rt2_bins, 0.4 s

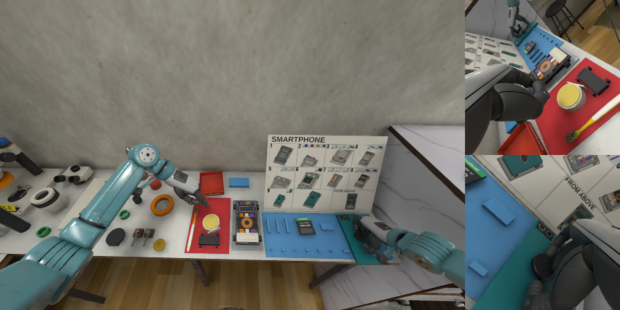R 383 -434 7, 0 0 -100, 100 2 0, 26, tips 16 19 106, 16 76 107, 6 44 70. L 450 154 111, 0 0 -100, 6 100 0, 0, tips 33 -78 95, 28 -106 124, 5 -40 64. Base. Camera 130 2 646, 72 2 -70, 3 -100 0

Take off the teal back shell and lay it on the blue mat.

0 128 134 137 128 128 128 187 128 129 128 128 127 128 128 128 130 128 128 128 128 128 128 255 128 128 128 128 128 128 128 128 128 128 128 128
